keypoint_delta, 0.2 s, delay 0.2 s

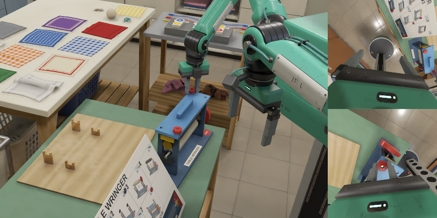R 146 776 1318, 0 100 1, 95 0 30, 29. L 217 507 708, 0 100 0, -48 0 88, 110. Base. Camera 999, 2 55 83, 100 -4 0

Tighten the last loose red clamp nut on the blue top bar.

R500500499489499532510501474 L500500500500500500500500500 B500500500
